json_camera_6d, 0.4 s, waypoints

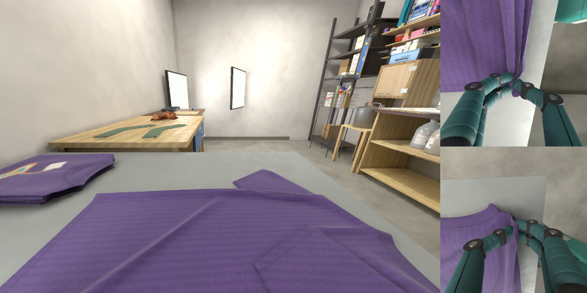R 313 224 121, 0 96 29, 1 29 -96, 0, tips 0 -8 142, 12 9 145, -12 9 145. L -300 225 118, 0 96 29, 1 29 -96, 0, tips 0 7 143, 12 -9 145, -12 -9 145. Base. Head 0 20. Camera 283, 0 -94 -34
{"right": {"position": [0.313, 0.224, 0.121], "rotation": [1.000, 0.001, 0.014, 0.013, 0.291, -0.957], "gripper": 0.000, "thumb": [0.000, -0.008, 0.142], "index": [0.012, 0.009, 0.145], "middle": [-0.012, 0.009, 0.145]}, "left": {"position": [-0.300, 0.225, 0.118], "rotation": [1.000, -0.003, 0.006, 0.006, 0.293, -0.956], "gripper": 0.000, "thumb": [0.000, 0.007, 0.143], "index": [0.012, -0.009, 0.145], "middle": [-0.012, -0.009, 0.145]}, "base": [0.000, 0.000, 0.000], "head": [-0.001, 0.349]}

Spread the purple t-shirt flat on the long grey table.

{"right": {"position": [0.313, 0.231, 0.116], "rotation": [1.000, 0.000, 0.014, 0.014, 0.284, -0.959], "gripper": 0.000, "thumb": [0.000, 0.018, 0.127], "index": [0.012, -0.011, 0.134], "middle": [-0.012, -0.012, 0.134]}, "left": {"position": [-0.300, 0.232, 0.113], "rotation": [1.000, -0.003, 0.006, 0.006, 0.293, -0.956], "gripper": 0.000, "thumb": [0.000, -0.018, 0.126], "index": [0.012, 0.013, 0.133], "middle": [-0.012, 0.014, 0.133]}, "base": [0.000, 0.000, 0.000], "head": [0.000, 0.349]}
